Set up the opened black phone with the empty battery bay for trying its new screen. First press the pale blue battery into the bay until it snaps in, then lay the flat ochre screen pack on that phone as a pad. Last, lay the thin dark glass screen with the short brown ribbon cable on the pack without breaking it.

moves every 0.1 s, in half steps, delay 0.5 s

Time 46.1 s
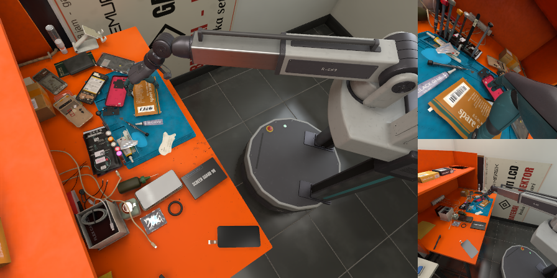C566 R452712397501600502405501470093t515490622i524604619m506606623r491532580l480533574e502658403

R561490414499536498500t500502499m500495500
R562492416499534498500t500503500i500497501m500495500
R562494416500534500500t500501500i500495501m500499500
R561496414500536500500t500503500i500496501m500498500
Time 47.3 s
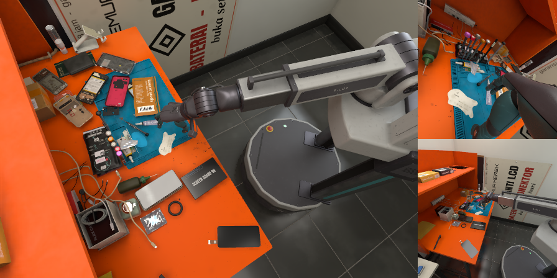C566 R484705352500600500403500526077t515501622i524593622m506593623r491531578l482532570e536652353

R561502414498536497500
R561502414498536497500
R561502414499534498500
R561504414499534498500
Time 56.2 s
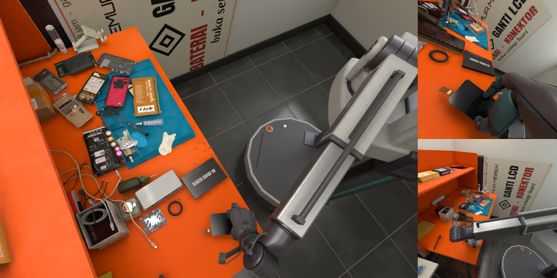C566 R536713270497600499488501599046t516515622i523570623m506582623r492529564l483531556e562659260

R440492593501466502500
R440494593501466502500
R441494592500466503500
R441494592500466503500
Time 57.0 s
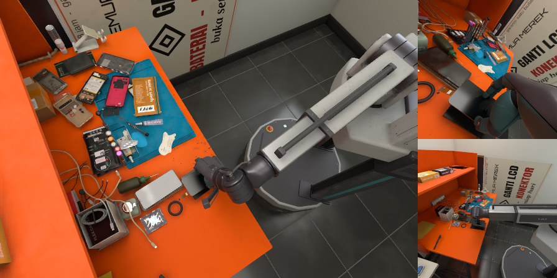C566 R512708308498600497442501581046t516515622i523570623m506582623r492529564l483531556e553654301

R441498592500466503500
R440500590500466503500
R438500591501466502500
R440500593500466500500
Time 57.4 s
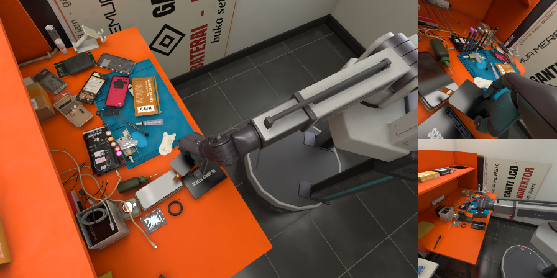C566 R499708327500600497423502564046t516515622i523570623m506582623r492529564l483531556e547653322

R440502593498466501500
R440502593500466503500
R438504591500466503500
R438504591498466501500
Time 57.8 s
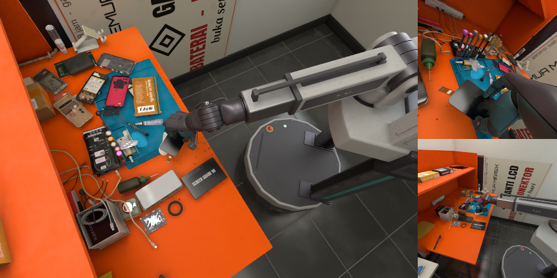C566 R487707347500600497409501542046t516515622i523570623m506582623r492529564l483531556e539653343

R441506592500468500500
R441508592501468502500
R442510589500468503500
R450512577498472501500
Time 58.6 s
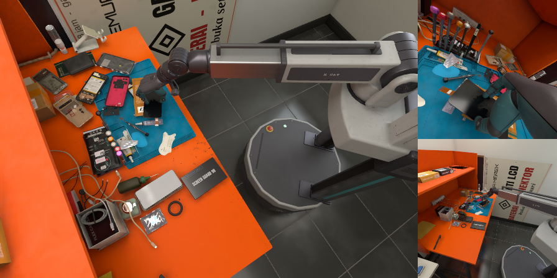C566 R462710385502600497400501493046t516515622i523570623m506582623r492529564l483531556e515655387

R496508508501500502500
R500504503
hold
hold
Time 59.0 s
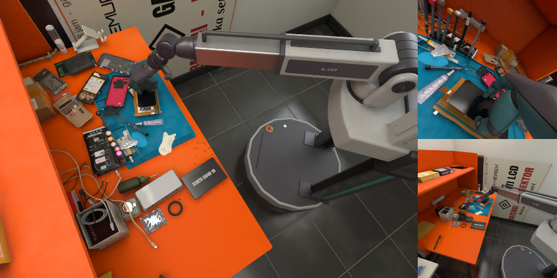C566 R454712397502600497402502481046t516515622i523570623m506582623r492529564l483531556e505658402

hold
R498510501
R498518501
R498518501500498500500
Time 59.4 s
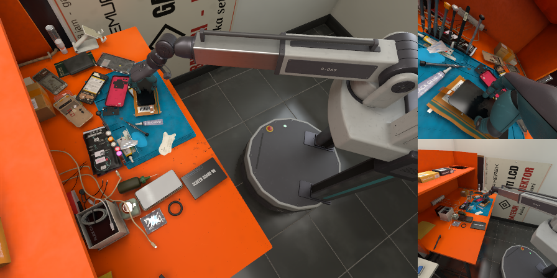C566 R453714399502600497402501481046t516515622i523570623m506582623r492529564l483531556e504659404

R498510501
hold
hold
hold
R500502503
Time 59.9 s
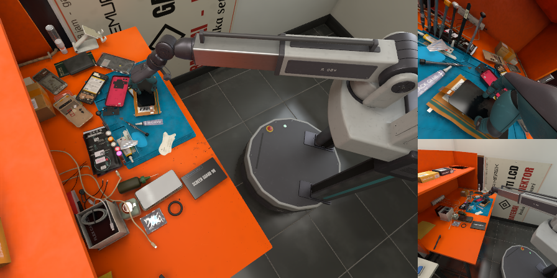C566 R453716399502600497402501481046t516515622i523570623m506582623r492529564l483531556e503661404

R500504503
R501506502
R500506500
R500506500
R501506502
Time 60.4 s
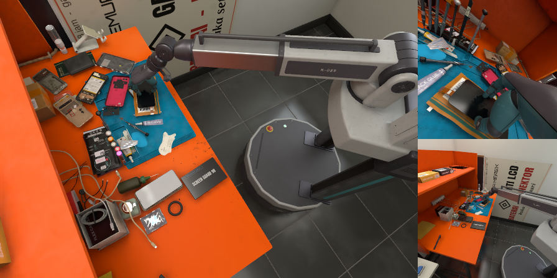C566 R453717399502600497402501480046t516515622i523570623m506582623r492529564l483531556e503662404

R501506502
R500506503
R498506501
R498506501
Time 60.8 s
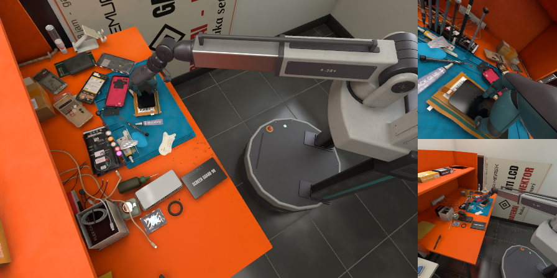C566 R453719399502600497402501480046t516515622i523570623m506582623r492529564l483531556e503664404

R501500502
R501498502
hold
hold
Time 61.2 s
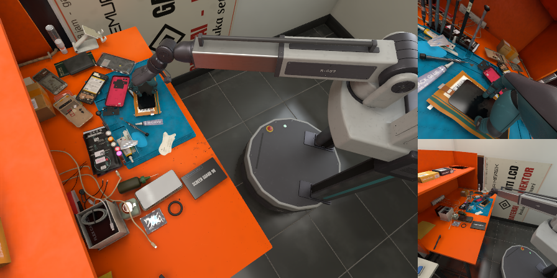C566 R453720399501600497402501480046t516515622i523570623m506582623r492529564l483531556e503665404

hold
hold
hold
Rt500509499
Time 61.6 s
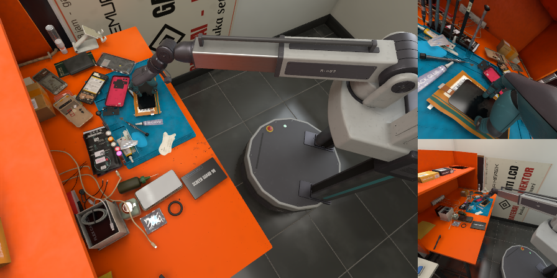C566 R453720399501600497402501480046t516515622i523570623m506582623r492529564l483531556e503665404

Rt500504499i501506500m500495499r500500503l501499504
Rt499495500i501515501m500503500r500499506l501499507
Rt499490500i501519500m500508500r499502508l499501509
Rt499489500m500510500r499501506l499501507
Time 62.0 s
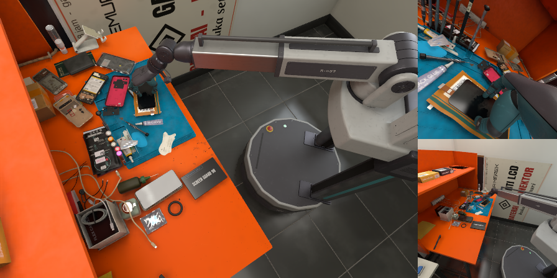C566 R453720399502600497402501480046t516515622i523570623m506582623r492529564l483531556e503665404

Ri500507499m500507500r500501504
Rr500501503
Ri500501500r500501503l500501502
Rr500501503l500501505
hold
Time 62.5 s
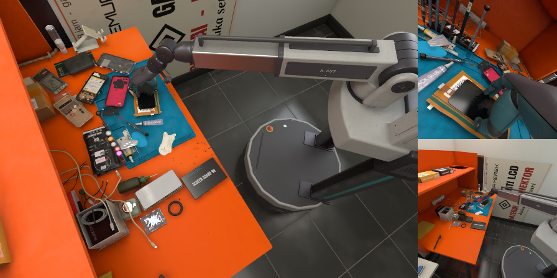C566 R453720399502600497402501480058t515511622i524583624m506584623r492529570l483530562e503665404

hold
R500496500t500498500i500503499m500502500
R500488500t500494500i500506499m500506500
R503478500t500491500i500509498m500509500
R507466502t500492500m500508500
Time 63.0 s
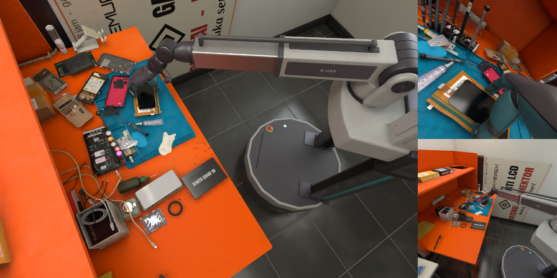C566 R453720399502600497402501480072t515504622i524590623m506591623r492531576l482532567e503665404

R516450501i500505499
R527434500
R540432497
R545438496
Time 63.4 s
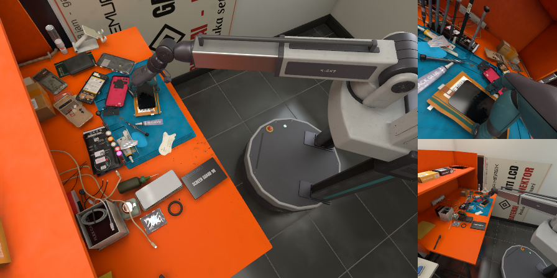C566 R453719399502600497402501480076t515502622i524593622m506593623r492531578l482532570e503664404

R540454497
R529468498499500498500
R516484501
R504494502
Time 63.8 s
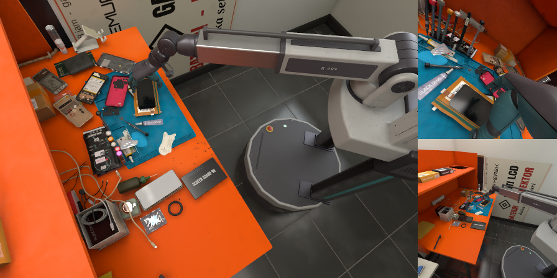C566 R457709398501600497402501480091t515494622i524600620m506601623r492531578l482532570e507655404

hold
hold
hold
hold
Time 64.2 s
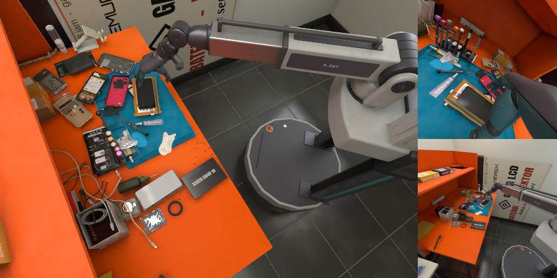C566 R465698397501600497402501480092t515494622i524600620m506601623r492531578l482532570e515646403

hold
hold
hold
hold
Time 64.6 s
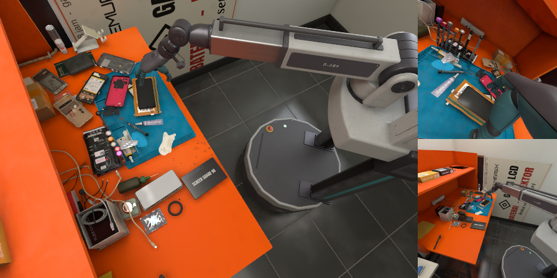C566 R465698397502600497402501480092t515494622i524600620m506601623r492531578l482532570e516645403

hold
hold
hold
hold
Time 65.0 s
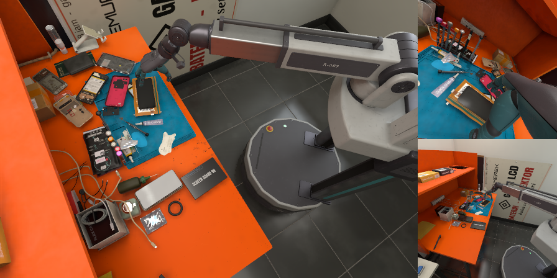C566 R465698397502600497402501480092t515494622i524600620m506601623r492531578l482532570e516645403

done
